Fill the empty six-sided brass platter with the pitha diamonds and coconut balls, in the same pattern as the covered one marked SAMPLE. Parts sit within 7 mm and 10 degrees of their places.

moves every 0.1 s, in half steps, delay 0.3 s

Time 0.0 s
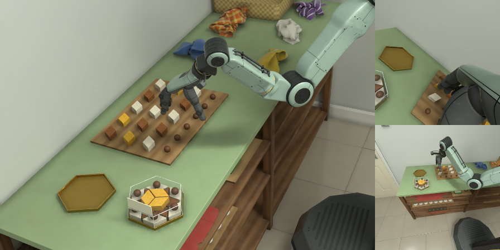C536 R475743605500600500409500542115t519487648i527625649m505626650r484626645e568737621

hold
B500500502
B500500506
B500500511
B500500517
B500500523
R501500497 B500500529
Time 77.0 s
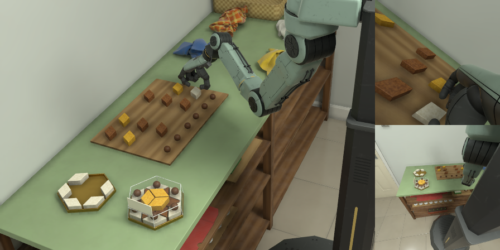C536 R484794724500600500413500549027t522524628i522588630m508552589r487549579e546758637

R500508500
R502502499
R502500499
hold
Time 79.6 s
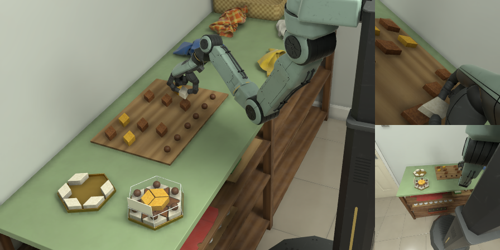C536 R470788705500600501406499535017t523531628i523581630m508554576r487551568e542761630

R438500411498480501500t500503500i501494499
R436498412498478501500
R436498412500478500500
R436500412500480500500
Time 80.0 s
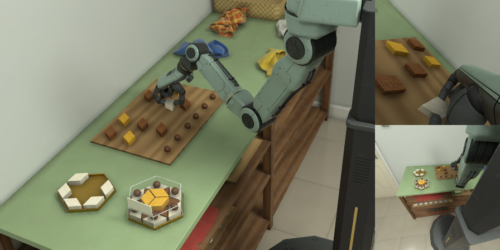C536 R456788685500600500402500521017t523532628i523581630m508554576r487552568e538764622

R437500409498480501500
R438498411498480501500
R436498412498480501500
R436500412499480503500
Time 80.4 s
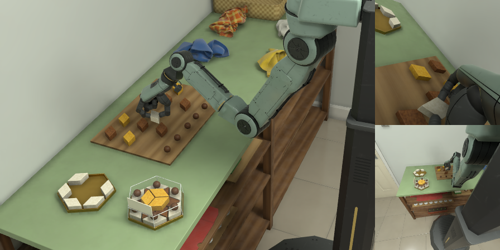C536 R442788665501600501400501504016t523531629i524579631m508554576r487552568e532764616

R436500412499480503500
R438500411498480501500
R438498411498480501500
R437500413498480501500
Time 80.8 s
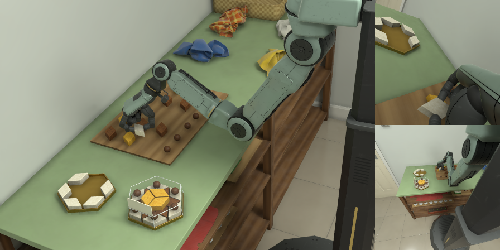C536 R428788645500600500401500489016t523531629i524579631m508554576r487552568e525762611

R437500413501480502500
R438502411501480502500
R439504412499480503500
R445508423498480501500
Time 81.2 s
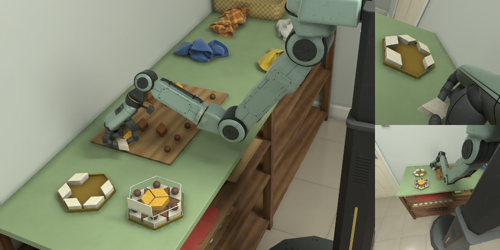C536 R414788625501600500404501473016t523531629i524579631m508554576r487552568e516759606

R452514437498480501500
R465514453499484503500
R479512470499488503500
R489508488
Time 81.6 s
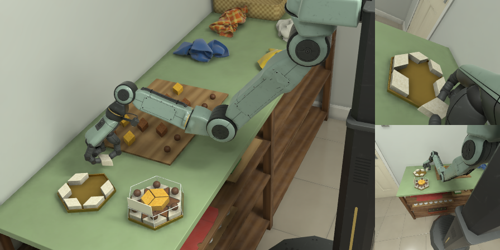C536 R402789608501600500408501460016t523531629i524579631m508554576r487552568e506753601

hold
hold
hold
hold
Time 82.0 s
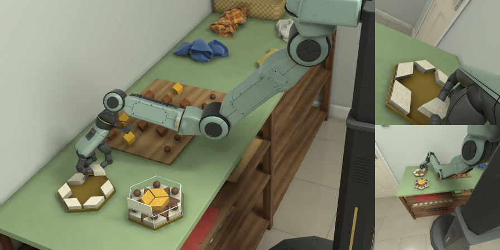C536 R395792598500600500413500450016t523531629i524579631m508554576r487552568e501749599

hold
R502500504
hold
hold
hold
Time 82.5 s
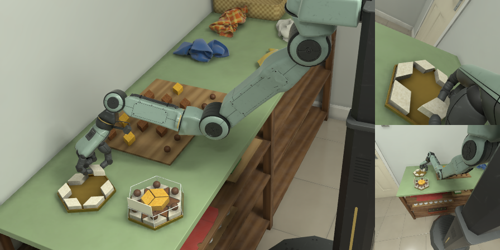C536 R395792598500600500413500450016t523531629i524579631m508554576r487552568e501749599

R499514498500502500500
R496528497
R496532497500502500500
R499524498
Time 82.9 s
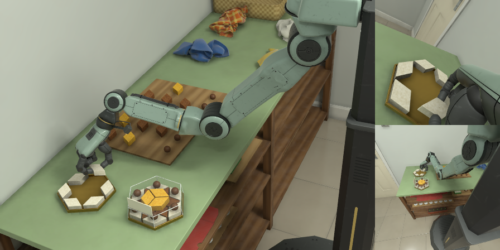C536 R395792599500600500413500450016t523531629i524579631m508554576r487552568e502749599

R503520501
R502514504
R502510504
R502506504
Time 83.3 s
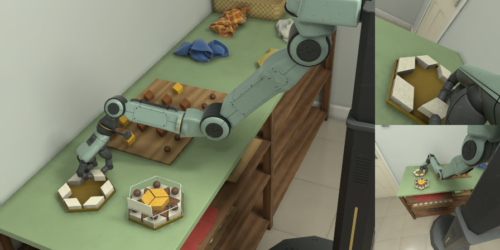C536 R395798598500600500413500451016t523531629i524579631m508554576r487552568e502750599

R501504502
hold
hold
hold
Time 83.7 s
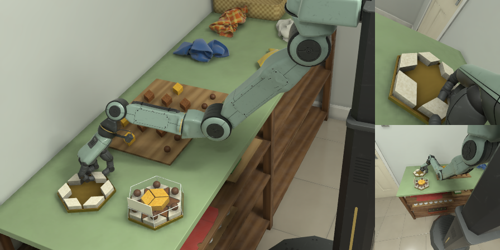C536 R395801599500600500413500451016t523531629i524579631m508554576r487552568e503750599

Rt500502499i500498499
Rt500499500i500499500
Ri500501500
hold
Rt500499500i500501500
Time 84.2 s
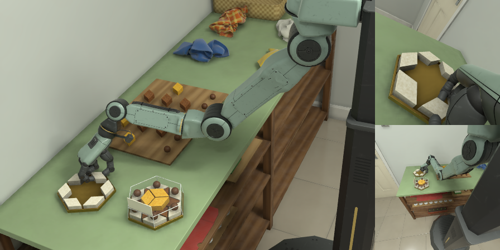C536 R395801599500600500413500451016t523531629i523579631m508554576r487552568e503750599

Rt500498500i500501500
Rt500494501i500505499m500500501r500500501
Rt499492500i499508499m500499506r500498505
Rt500496499m500500507r500499506
Rt500500499i499503500m500500507r500499506
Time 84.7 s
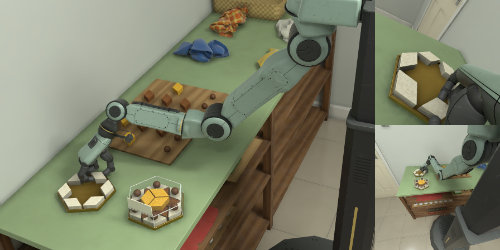C536 R395801599500600500413500451019t523529629i523581631m508554576r487552568e503750599

R501496502m500500507r500499506
R501492502m500499506r500498505
R500484500r500498504
R500476500r500499502
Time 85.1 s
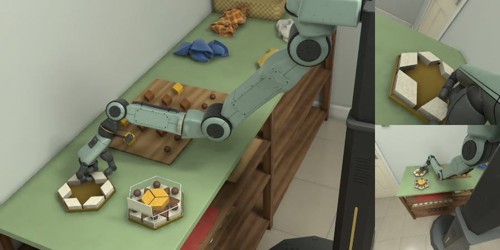C536 R395801599500600500413500451029t522523629i522589630m508553583r487551574e503750599

R506468511t500501500i500499500
R517464532t500504499i500497499m500500498r500500498
R528468560t500501500i500499500m500500501r500501500
R538476584500498500500m500500501r500500501
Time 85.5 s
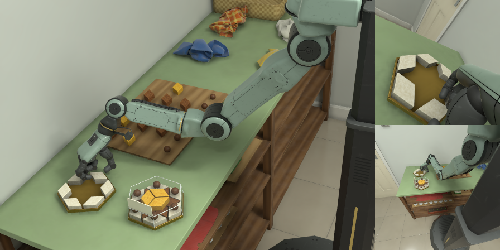C536 R395798599500600500413500451027t522524629i522589630m508552589r487548579e503750599

R545486596
R548494597
R548498597501498497500
R547500595
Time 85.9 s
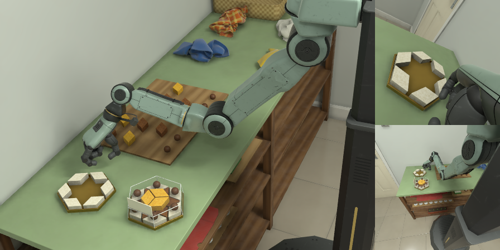C536 R401791611499600500413499451025t522526628i522587630m508552590r487549579e505751605

R546498598
R547500600
R547500600500498500500
R548500597
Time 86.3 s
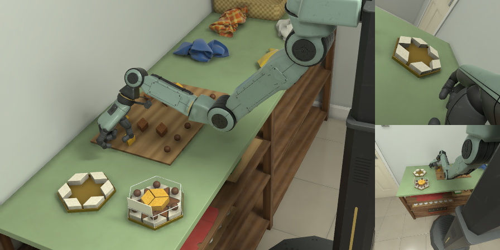C536 R410790630499600500413500450025t522525628i522587630m508552590r487548580e510752614

R545498592
R539498581
R531500565501498497500
R521500548
